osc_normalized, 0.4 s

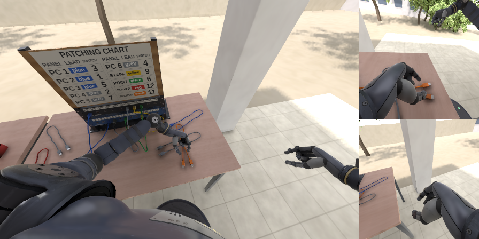R 449 -336 992, 9 64 -77, 99 -14 0, 17, tips 15 25 124, 15 69 126, 6 43 74, -10 40 66, -22 39 60. L 394 90 877, -55 -44 -71, -63 78 0, 17, tips 15 -24 124, 15 -70 125, 6 -43 74, -10 -40 66, -21 -39 59. Base. Head 18 50. Camera 124 24 1462, 61 20 -76, 31 -95 0

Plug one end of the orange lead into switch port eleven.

[0.000, -0.002, 0.001, 0.000, 0.000, 0.000, 0.66, 0.000, 0.000, 0.000, 0.000, 0.000, 0.000, 0.000, 0.000, 0.000, 0.000, 0.000, 0.000, 0.000, 0.000, 0.000, -0.033, -0.145, -0.180, 0.000, 0.000, 0.000, 0.65, 0.000, 0.000, 0.000, 0.000, 0.000, 0.000, 0.000, 0.000, 0.000, 0.000, 0.000, 0.000, 0.000, 0.000, 0.000, 0.000, 0.000, 0.000, 0.000, 0.000]
